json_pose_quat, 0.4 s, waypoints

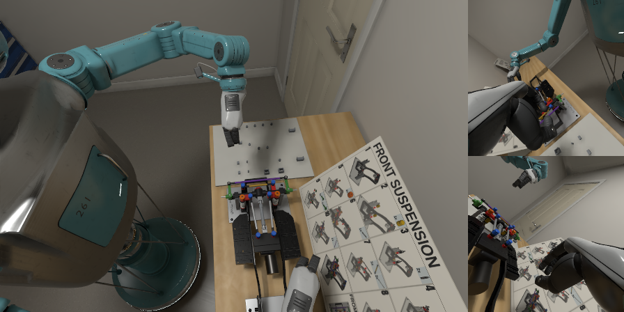R 631 -144 145, 35 45 -82, 29 79 55, 12, tips 15 33 124, 21 60 125, 4 60 125. L 456 176 211, -1 0 -100, -11 99 0, 3, tips 18 -34 106, 18 -61 108, 6 -43 74. Base. Camera 507 -228 732, -7 55 -83, 100 4 -6
{"right": {"position": [0.631, -0.144, 0.145], "rotation": [0.132, 0.190, 0.936, 0.266], "gripper": 0.012, "thumb": [0.015, 0.033, 0.124], "index": [0.021, 0.060, 0.125], "middle": [0.004, 0.060, 0.125]}, "left": {"position": [0.456, 0.176, 0.211], "rotation": [0.007, 0.053, -0.999, -0.002], "gripper": 0.003, "thumb": [0.018, -0.034, 0.106], "index": [0.018, -0.061, 0.108], "middle": [0.006, -0.043, 0.074]}, "base": [0.000, 0.000, 0.000]}

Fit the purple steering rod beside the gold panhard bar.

{"right": {"position": [0.631, -0.145, 0.145], "rotation": [0.132, 0.191, 0.936, 0.265], "index": [0.022, 0.060, 0.125]}, "left": {"position": [0.446, 0.189, 0.222], "rotation": [0.001, 0.052, -0.999, 0.000], "gripper": 0.004, "middle": [0.006, -0.043, 0.073]}}
